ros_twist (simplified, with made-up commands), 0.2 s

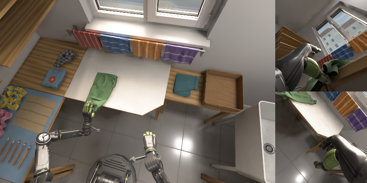R 449 -292 936, 1 1 -100, 94 34 1, 50, tips 15 14 124, 21 79 125, 4 79 125, -12 80 122, -27 82 109. L 620 195 839, 100 -2 -10, -10 0 -100, 96, tips 15 12 123, 21 -102 125, 4 -106 125, -13 -107 122, -28 -105 102. Base. Camera 411 -306 1887, 36 16 -92, 25 -97 -7

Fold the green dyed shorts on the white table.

right_twist: {linear: {x: 0.000, y: 0.000, z: 0.000}, angular: {x: 0.00, y: 0.00, z: 0.00}}
right_gripper: {position: 0.050}
right_thumb: {thumb_x: 0.000, thumb_y: 0.000, thumb_z: 0.000}
right_index: {index_x: 0.000, index_y: 0.000, index_z: 0.000}
right_middle: {middle_x: 0.000, middle_y: 0.000, middle_z: 0.000}
right_ring: {ring_x: 0.000, ring_y: 0.000, ring_z: 0.000}
right_little: {little_x: 0.000, little_y: 0.000, little_z: 0.000}
left_twist: {linear: {x: 0.000, y: 0.002, z: -0.009}, angular: {x: 0.00, y: 0.00, z: 0.00}}
left_gripper: {position: 0.091}
left_thumb: {thumb_x: 0.000, thumb_y: -0.022, thumb_z: 0.003}
left_index: {index_x: 0.000, index_y: 0.016, index_z: 0.003}
left_middle: {middle_x: 0.000, middle_y: 0.013, middle_z: 0.000}
left_ring: {ring_x: 0.000, ring_y: 0.013, ring_z: 0.000}
left_little: {little_x: 0.000, little_y: 0.008, little_z: 0.005}
cmd_vel: {linear: {x: 0.000, y: 0.000}, angular: {z: 0.00}}
